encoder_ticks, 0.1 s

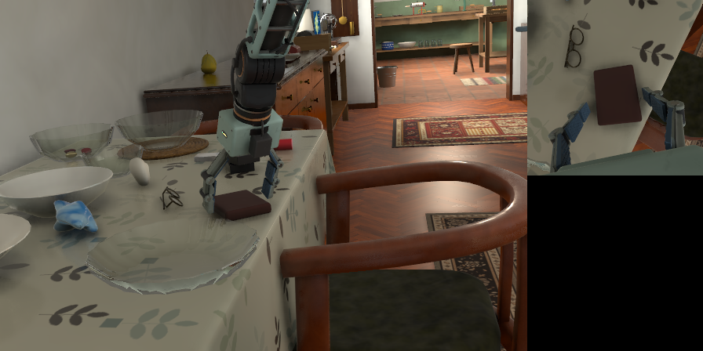R joints 67 75 -26 64 -137 -22 -13, 123 -735 30, -2 -44 -90, -100 5 0, 112. Torso joints 426. Camera 677 247 361, -51 -82 -25, -83 55 -9
2809,2902,1748,2780,484,1795,1905,112,426

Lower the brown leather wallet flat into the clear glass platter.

2786,2929,1695,2746,492,1765,1988,112,426
